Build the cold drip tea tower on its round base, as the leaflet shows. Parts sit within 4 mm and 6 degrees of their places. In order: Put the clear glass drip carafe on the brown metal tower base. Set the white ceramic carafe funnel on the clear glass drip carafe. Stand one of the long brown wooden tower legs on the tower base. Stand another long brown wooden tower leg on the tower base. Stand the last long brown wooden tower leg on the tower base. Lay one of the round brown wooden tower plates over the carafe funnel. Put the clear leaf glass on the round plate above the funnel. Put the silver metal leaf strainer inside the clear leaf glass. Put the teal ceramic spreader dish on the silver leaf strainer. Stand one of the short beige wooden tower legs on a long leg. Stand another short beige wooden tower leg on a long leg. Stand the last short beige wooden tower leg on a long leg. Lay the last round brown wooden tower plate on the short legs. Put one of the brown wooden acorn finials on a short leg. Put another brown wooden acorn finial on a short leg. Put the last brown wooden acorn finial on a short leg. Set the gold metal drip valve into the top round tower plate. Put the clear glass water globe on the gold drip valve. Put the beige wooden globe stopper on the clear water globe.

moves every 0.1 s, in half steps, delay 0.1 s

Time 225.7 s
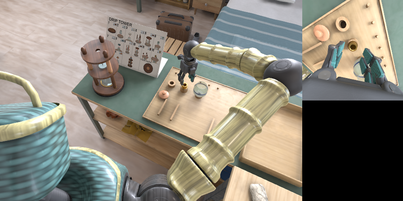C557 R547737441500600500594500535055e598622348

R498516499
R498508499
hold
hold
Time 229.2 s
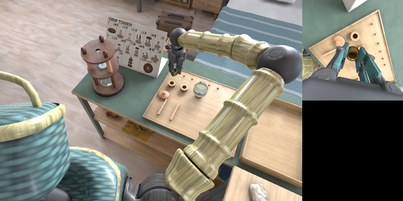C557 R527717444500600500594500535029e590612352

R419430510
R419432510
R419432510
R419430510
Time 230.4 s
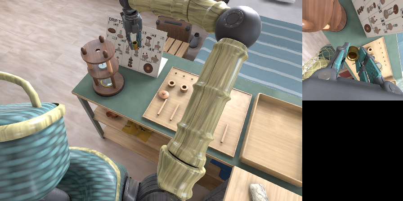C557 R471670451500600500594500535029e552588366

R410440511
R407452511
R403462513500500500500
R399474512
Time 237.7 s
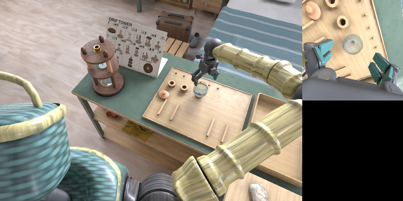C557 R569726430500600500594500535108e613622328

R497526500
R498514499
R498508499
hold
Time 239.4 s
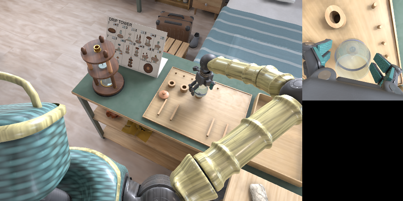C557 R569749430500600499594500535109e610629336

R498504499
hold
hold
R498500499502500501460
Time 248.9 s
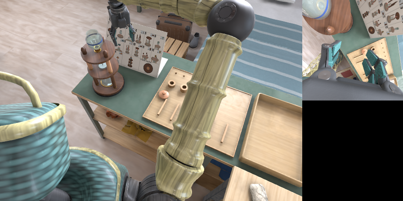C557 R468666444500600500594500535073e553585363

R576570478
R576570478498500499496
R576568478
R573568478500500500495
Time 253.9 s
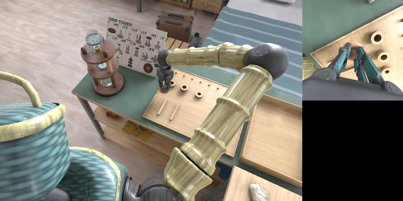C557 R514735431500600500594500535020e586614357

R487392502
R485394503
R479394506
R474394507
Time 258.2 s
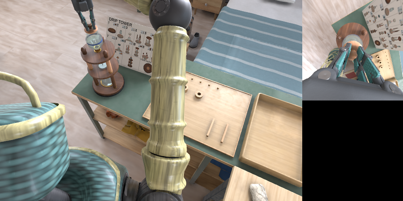C557 R424650456500600500594500535020e511583374

hold
R498502499502500501500
R498506499503500503500
R498516499
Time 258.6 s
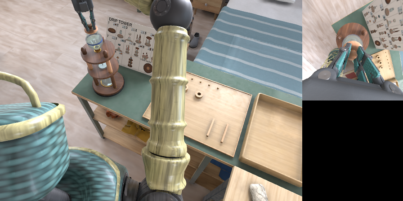C557 R424650456499600501594501535020e512583374

R500522500502500501500
R499520502502500501500
R500512500
R500506497
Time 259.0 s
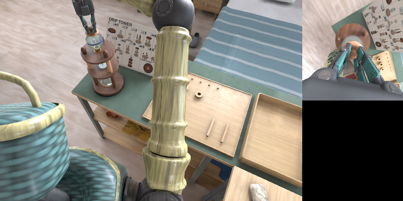C557 R424655456498600502594501535020e513585374

hold
hold
hold
R498500499500500500515
hold
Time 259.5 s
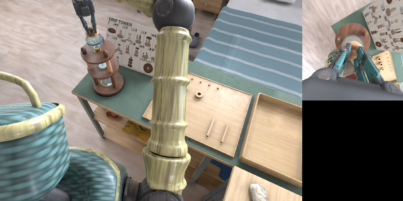C557 R424655456498600502594501535022e513585374

R500500500
hold
R500498500
R498494499
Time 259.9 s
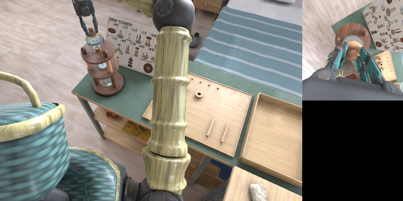C557 R424655456498600502594501535035e513585374

R498486499
R500474500
R500460497500500500503
R502446491
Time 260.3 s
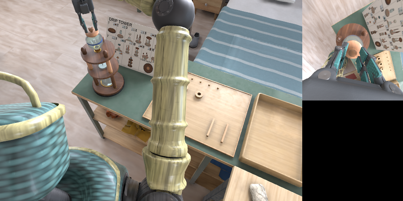C557 R424651456498600502594501535036e513584374

R509444476500500500510
R520452451
R530470431500500500514
R536484420e561458455
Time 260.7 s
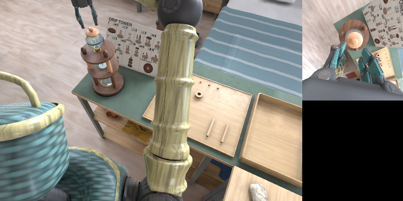C557 R427640449498600502594501535051e517578369

R534496419500500500514
R530500424
R524500437497500500506
R519500456
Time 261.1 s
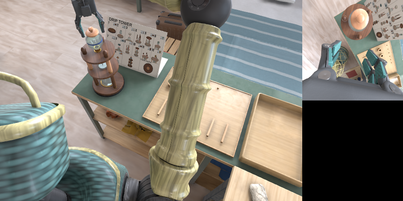C557 R434639430497600503594501535078e532569358

R512502473
R504500485
R501500493
R500500497
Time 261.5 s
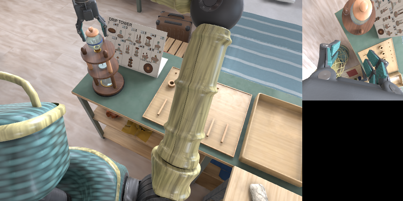C557 R436639426497600502594502535078e535568356

hold
hold
hold
hold
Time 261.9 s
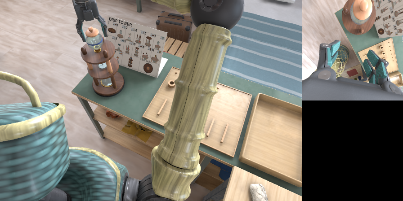C557 R436639426497600502594502535078e535568356

hold
hold
hold
hold
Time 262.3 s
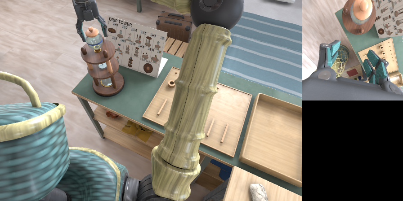C557 R436639426497600502594502535078e535568356

hold
hold
hold
hold
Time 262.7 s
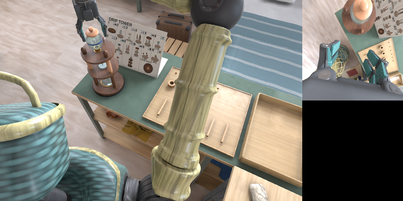C557 R436639426497600502594502535078e535568356

done
